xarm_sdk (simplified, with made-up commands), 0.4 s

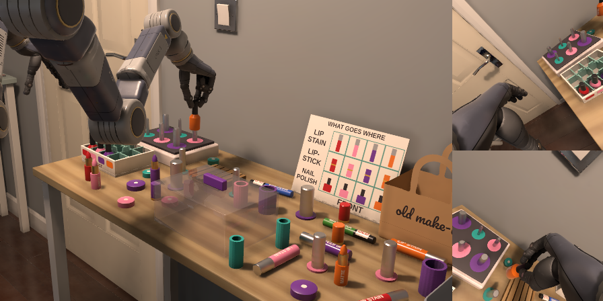R 593 1 186, 1 1 -100, 100 1 1, 7, tips 15 35 124, 24 57 125, 7 58 125, -10 42 58, -21 41 52. L 382 379 192, 0 0 -100, -100 0 0, 96, tips 15 12 123, 21 -106 124, 4 -106 125, -13 -107 122, -28 -104 102. Base. Camera -341 -1016 539, 68 65 -33, 70 -72 2
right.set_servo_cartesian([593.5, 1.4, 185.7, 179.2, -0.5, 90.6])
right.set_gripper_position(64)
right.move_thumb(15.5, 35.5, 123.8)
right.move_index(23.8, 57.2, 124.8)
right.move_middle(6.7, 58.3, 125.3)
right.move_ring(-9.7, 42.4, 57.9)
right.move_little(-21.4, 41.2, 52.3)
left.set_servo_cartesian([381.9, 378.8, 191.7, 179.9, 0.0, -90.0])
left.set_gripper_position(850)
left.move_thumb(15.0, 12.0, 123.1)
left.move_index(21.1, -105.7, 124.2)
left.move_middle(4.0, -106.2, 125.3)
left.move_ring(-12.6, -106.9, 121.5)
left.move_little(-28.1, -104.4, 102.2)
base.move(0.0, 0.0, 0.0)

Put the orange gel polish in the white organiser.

right.set_servo_cartesian([508.2, 60.0, 184.9, 179.7, -1.1, 90.6])
right.set_gripper_position(0)
right.move_thumb(15.4, 41.1, 122.1)
right.move_index(23.3, 54.5, 123.9)
right.move_middle(6.4, 55.7, 124.1)
right.move_ring(-9.9, 41.7, 58.6)
right.move_little(-20.9, 41.2, 51.9)
left.set_servo_cartesian([382.0, 378.8, 191.8, 179.9, 0.0, -90.0])
